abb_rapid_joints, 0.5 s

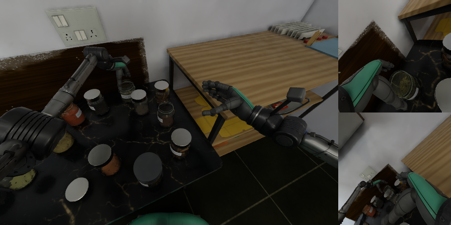R joints 9 68 -15 131 59 -7 85, 494 -113 907, 18 97 -16, 98 -18 1, 96, tips 15 -19 119, 21 113 120, 4 114 121, -12 114 117, -28 111 97. L joints 75 18 -32 45 37 -61 0, 767 238 767, 0 -1 -100, -99 13 0, 96, tips 15 14 122, 21 -108 123, 4 -109 125, -12 -109 121, -28 -106 101. Torso joints 153. Base. Head 0 36. Camera 193 0 1187, 65 0 -76, 0 -100 0
T_ROB_R: MoveAbsJ [8.6,67.9,-14.9,130.5,59.5,-6.6,84.6], vmax, fine, tool0;
T_ROB_R: g_MoveTo 96.0;
T_ROB_R: Set_thumb [15.4,-19.2,119.0];
T_ROB_R: Set_index [21.5,112.5,120.4];
T_ROB_R: Set_middle [4.2,113.7,121.1];
T_ROB_R: Set_ring [-12.1,113.8,117.3];
T_ROB_R: Set_little [-28.0,110.9,97.4];
T_ROB_L: MoveAbsJ [74.8,17.9,-32.0,44.7,36.7,-60.6,0.4], vmax, fine, tool0;
T_ROB_L: g_MoveTo 96.0;
T_ROB_L: Set_thumb [15.0,14.1,122.0];
T_ROB_L: Set_index [20.9,-107.9,123.4];
T_ROB_L: Set_middle [3.8,-108.5,124.5];
T_ROB_L: Set_ring [-12.1,-109.2,120.9];
T_ROB_L: Set_little [-28.5,-106.3,101.0];
Set_torso [153.3];
Set_base [0.0,0.0,0.0];
Set_head [-0.1,35.5];

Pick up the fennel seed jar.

T_ROB_R: MoveAbsJ [8.6,67.9,-15.0,130.5,59.5,-6.6,84.6], vmax, fine, tool0;
T_ROB_R: Set_thumb [15.4,-18.9,118.9];
T_ROB_R: Set_index [21.4,113.0,120.4];
T_ROB_R: Set_middle [4.1,113.8,121.1];
T_ROB_R: Set_ring [-12.1,114.4,117.6];
T_ROB_R: Set_little [-28.1,111.3,97.6];
T_ROB_L: MoveAbsJ [74.1,16.7,-32.0,41.4,36.6,-57.2,-0.9], vmax, fine, tool0;
T_ROB_L: Set_thumb [15.4,14.1,122.5];
T_ROB_L: Set_index [21.0,-108.0,123.5];
T_ROB_L: Set_middle [3.7,-108.6,124.5];
T_ROB_L: Set_ring [-12.0,-109.3,120.9];
T_ROB_L: Set_little [-28.4,-106.6,101.1];
Set_base [0.0,-0.1,0.0];
